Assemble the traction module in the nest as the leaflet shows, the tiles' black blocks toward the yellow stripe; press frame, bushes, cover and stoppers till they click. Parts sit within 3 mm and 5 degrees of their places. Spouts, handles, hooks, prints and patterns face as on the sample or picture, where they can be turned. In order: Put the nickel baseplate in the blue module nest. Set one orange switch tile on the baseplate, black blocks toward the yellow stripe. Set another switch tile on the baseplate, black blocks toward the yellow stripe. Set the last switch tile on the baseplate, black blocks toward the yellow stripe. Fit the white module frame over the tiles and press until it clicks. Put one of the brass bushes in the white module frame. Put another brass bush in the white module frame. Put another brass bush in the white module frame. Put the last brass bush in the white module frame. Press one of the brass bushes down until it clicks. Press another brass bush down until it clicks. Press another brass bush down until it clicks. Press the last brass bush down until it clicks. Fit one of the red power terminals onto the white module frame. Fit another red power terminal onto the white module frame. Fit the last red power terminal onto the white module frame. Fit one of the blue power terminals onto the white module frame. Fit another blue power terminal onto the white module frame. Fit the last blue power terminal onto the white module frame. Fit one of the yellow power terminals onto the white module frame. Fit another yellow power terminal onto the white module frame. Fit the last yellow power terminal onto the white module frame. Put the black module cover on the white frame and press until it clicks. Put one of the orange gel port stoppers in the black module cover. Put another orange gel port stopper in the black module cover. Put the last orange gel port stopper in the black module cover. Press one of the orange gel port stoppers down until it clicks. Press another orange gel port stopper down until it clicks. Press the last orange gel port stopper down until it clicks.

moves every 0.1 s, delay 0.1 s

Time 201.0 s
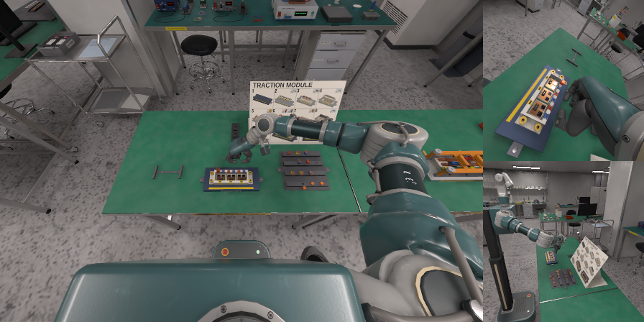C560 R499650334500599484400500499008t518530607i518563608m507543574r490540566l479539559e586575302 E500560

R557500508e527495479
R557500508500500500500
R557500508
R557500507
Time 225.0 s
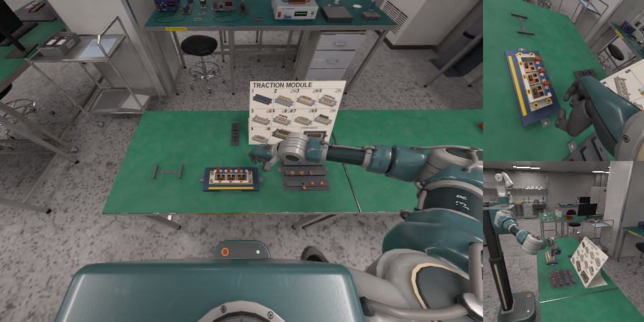C560 R518649329494599487435506575009t517530606i518564608m506544574r490540566l478539559e606572284 E500560

R517500498500520500500
R517500498500520500500
R517500498500520500500
R517499498500520500500e507499488
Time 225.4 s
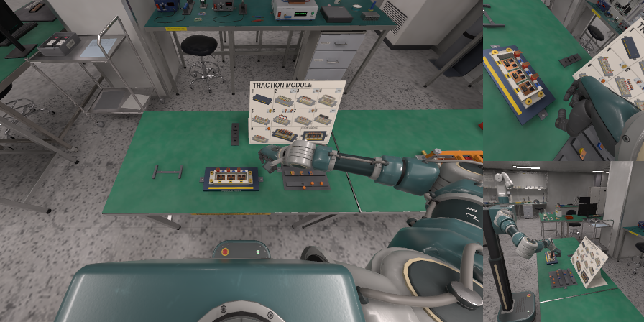C560 R525649329490599489459505591009t517530606i518564608m506544574r490540566l478539559e610575277 E500560

R517500498500520500500
R517500498500520499500
R517500498500520499500
R517499498500520500500
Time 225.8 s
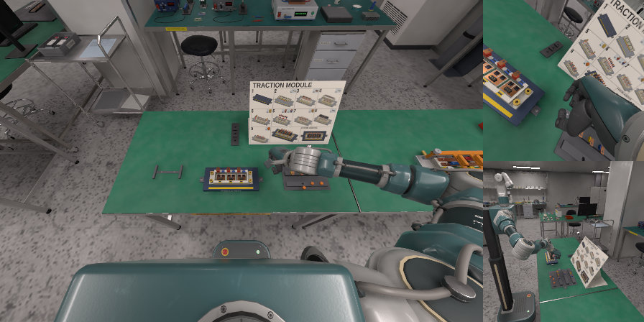C560 R532649329488599492486506599009t517530606i518564608m506544574r490540566l478539559e612575272 E500560

R517499498500520500500
R516500497500520500500
R516500498500519500500
R517500498500519499500
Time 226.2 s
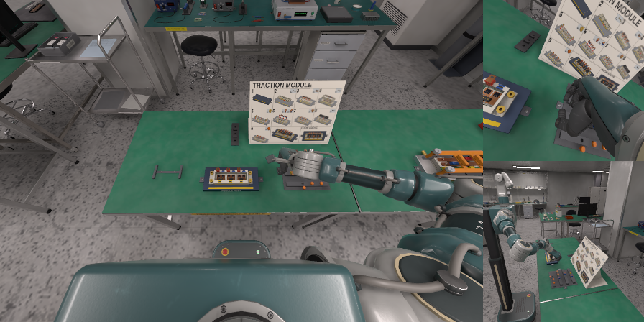C560 R540649328486599496514506599009t517530606i518564608m506544574r490540566l478539559e613576269 E500560

R518500498500520499500
R517500498500520500500
R517500498500520500500e501499499
R517499498500520500500
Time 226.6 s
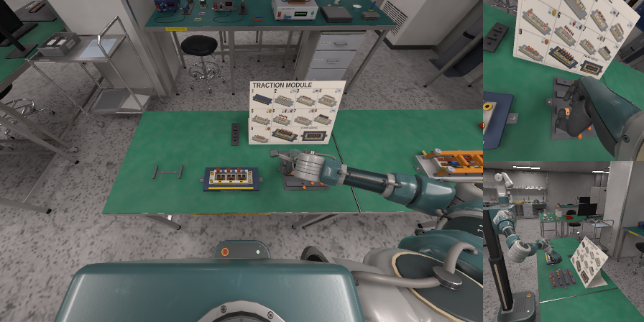C560 R547649328485599500541506591009t517530606i518564608m506544574r490540566l478539559e614577267 E500560

R516499498500520499500
R516500497500520499500
R516500498500520500500
R517500498500519500500
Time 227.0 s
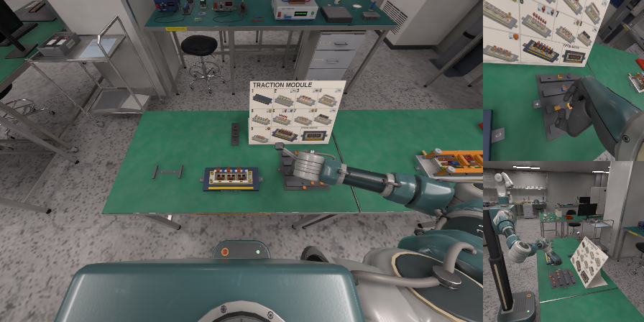C560 R554649328486599505565505576009t517530606i518564608m506544574r490540566l478539559e614578267 E500560

R517500498500519500500
R516500498500519499500
R515501499500519499500
R515501498500518500500
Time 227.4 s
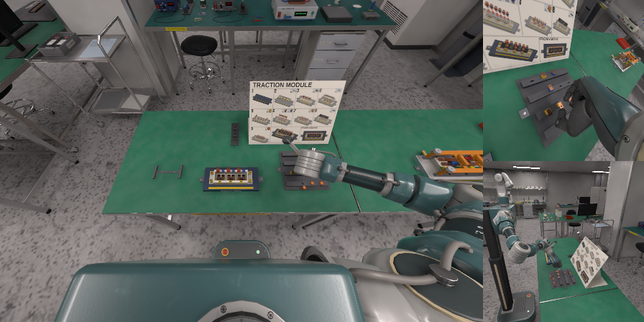C560 R562649327488599508583505555009t517530606i518564608m506544574r490540566l478539559e613579266 E500560

R515502498500517500500e499499501
R515502498500517500500e499499502
R513503499500517499500
R513504498500516500500
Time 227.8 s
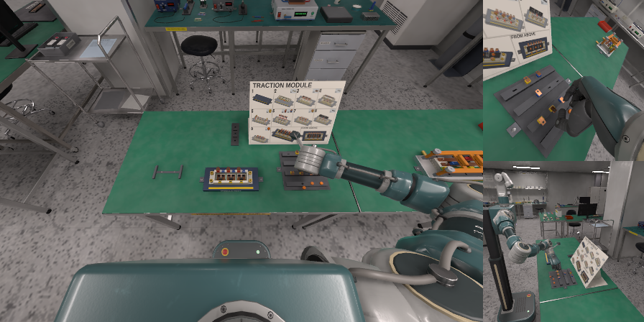C560 R569650327491599511595505530009t517530606i518564608m506544574r490540566l478539559e613580267 E500560

R512505498500515500500
R512507498499514500500
R511510499500514500500
R510514499500513500500
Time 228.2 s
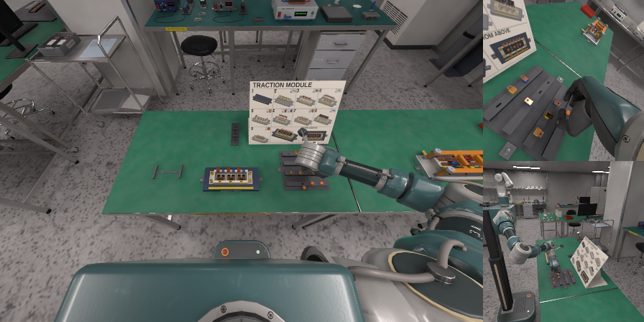C560 R574653327493599513599506510009t517530606i518564608m506544574r490540566l478539559e612582267 E500560

R507518498500509499500
R503520499
R500515499500501500500
R499507499
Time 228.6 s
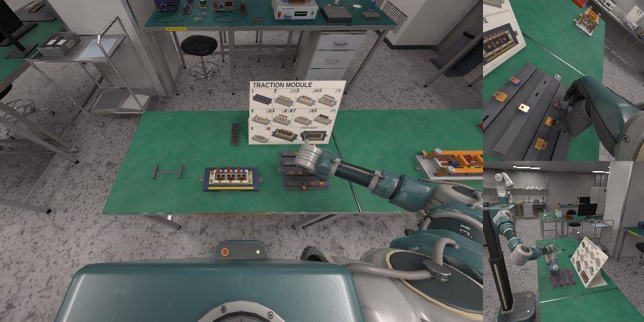C560 R576660327495599513600505502009t517530606i518564608m506544574r490540566l478539559e610584268 E500560

R499501499
hold
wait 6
R502504503500501499500
R505508506500502499500
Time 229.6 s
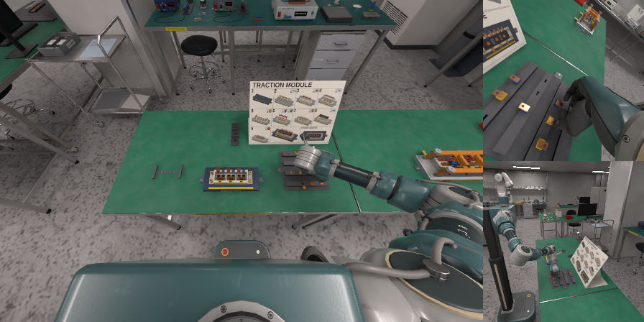C560 R577662327495599513600505501009t517530606i518564608m506544574r490540566l478539559e610586268 E500560

R504511505
R502510502
hold
R499502499
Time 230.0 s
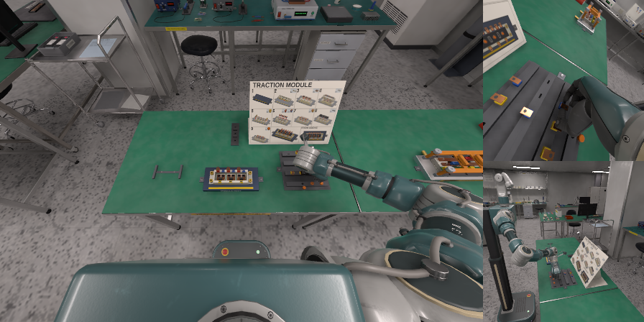C560 R578666329495599513600505500009t517530606i518564608m506544574r490540566l478539559e608587268 E500560

Re500497502
hold
hold
Rt500503500i500497500
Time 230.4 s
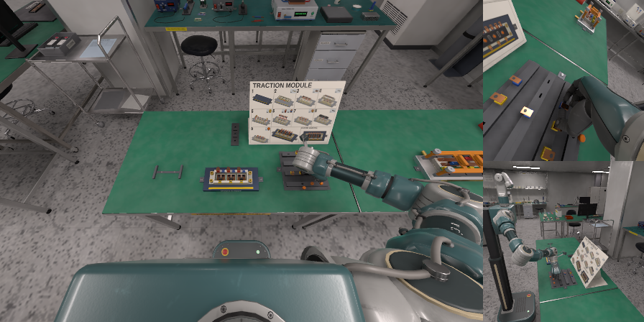C560 R578666329495599513600505500009t517530606i518564608m506544574r490540566l478539559e608587269 E500560

Rt500505500i500495500
hold
Ri500495500
Rt500498500i500499500
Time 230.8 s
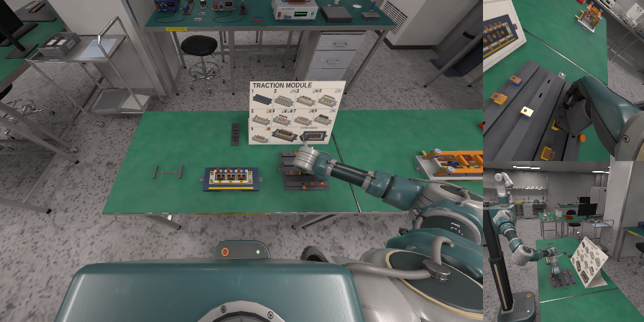C560 R578666329495599513600505500003t517533607i518560608m506544574r490540566l478539559e608587269 E500560

Rt501500498i501498498m500500499r500500499
Rt501501498i501497498m500500497r500500497l501500497
Rt500503499
Rm500500497r500500497
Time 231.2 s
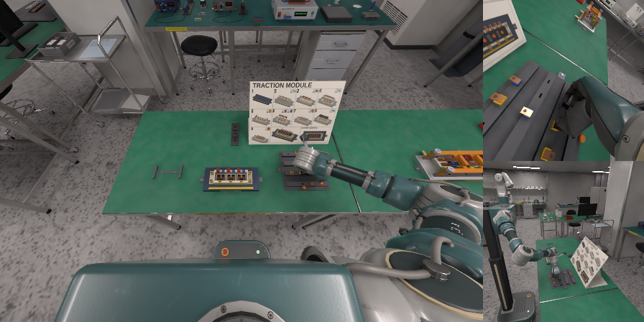C560 R578666329495599513600505500003t518533606i519559608m507544572r490540564l479539558e608587269 E500560

Rm500500497r500500497l500500498
Rm500500497l500500498
R499499499m500500497r500501498l500501498
R499494499
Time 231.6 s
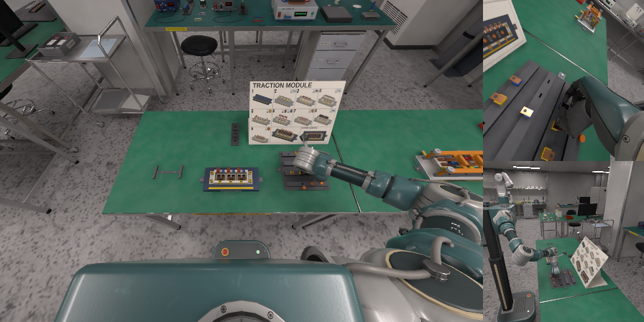C560 R578666329495599513600505500003t518533606i519559608m507544568r490540561l479540555e608587269 E500560

R499487499
R499481499t500503499i500496499r500501499
R498478499
R494475500500495500500
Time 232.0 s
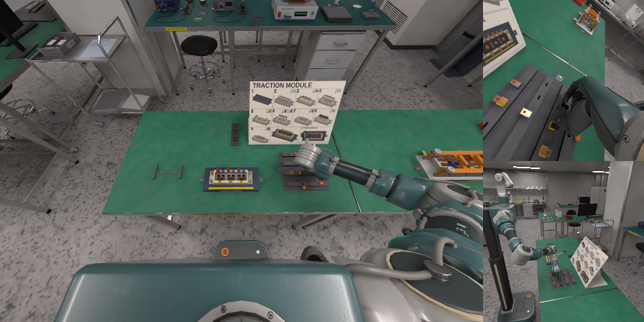C560 R578660329495599513600505500003t517533607i518558608m507544567r490542559l479540554e610584268 E500560

R489473500500490500500
R484478499500486500500
R482485499500485500500
R481490500500483500500
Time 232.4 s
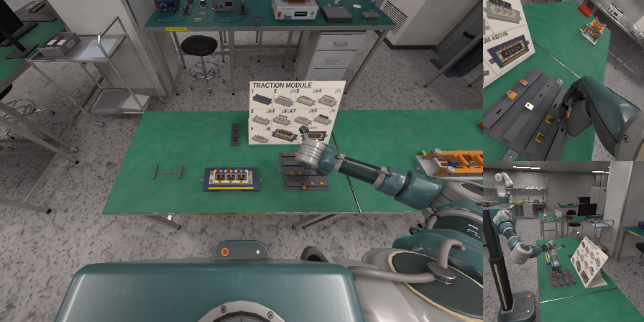C560 R572651329493599512598505517003t517533607i518558608m507544567r490542559l479540554e611581268 E500560

R480492500501483500500
R480494499501482500500
R479495499500482500500e501495502
R479496500500482500500
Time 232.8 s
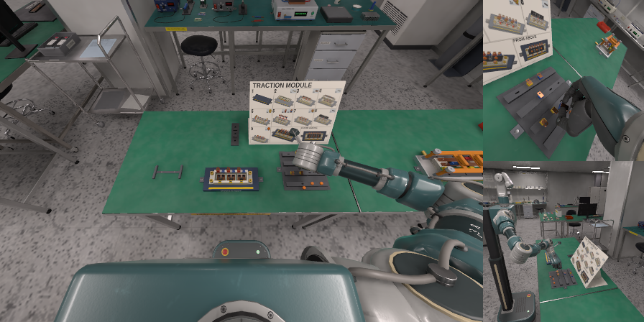C560 R565648329490599510591505541003t517533607i518558608m507544567r490542559l479540554e612580268 E500560

R478497500500482500500
R478498499500481500500
R478499499500480500500
R478499500501480500500
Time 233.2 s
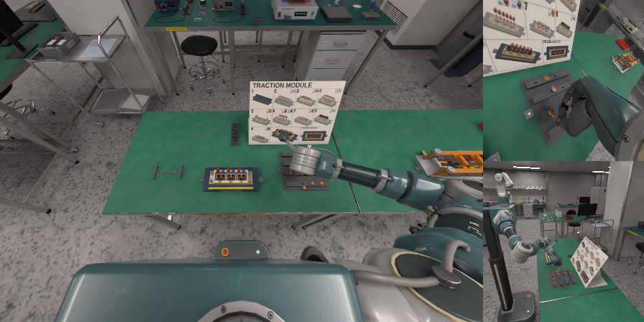C560 R556648329488599507577505564003t517533607i518558608m507544567r490542559l479540554e612580269 E500560

R477499500501480500500
R477499500500480500500
R477499500500481500500
R477499500500481500500e500497504
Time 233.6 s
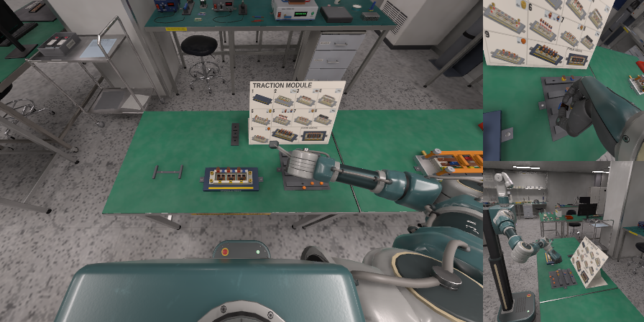C560 R548648329487599504559505581003t517533607i518558608m507544567r490542559l479540554e611580270 E500560

R477499500500480500500e500496504
R477500499500480500500e500496504
R477500499500480501500
R477500499500480501500
